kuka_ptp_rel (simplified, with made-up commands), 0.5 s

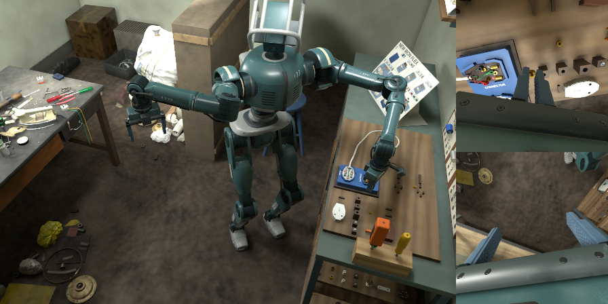R joints 113 13 70 106 64 97 55, 164 -571 345, 0 0 -100, 0 100 0, 110. L joints 93 40 -109 85 -87 73 70, 524 228 102, 2 0 -100, 44 -90 0, 11. Torso joints 431. Base. Camera 1252 -659 1253, -68 25 -69, 35 94 0

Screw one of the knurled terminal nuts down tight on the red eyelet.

R: PTP_REL {A1 -0.02, A2 0.03, A3 0.04, A4 -0.09, A5 0.02, A6 0.01, A7 0.06}
L: PTP_REL {A1 3.96, A2 9.16, A3 -4.28, A4 25.73, A5 -5.69, A6 -0.95, A7 51.19}
L: GRIP(7.8)
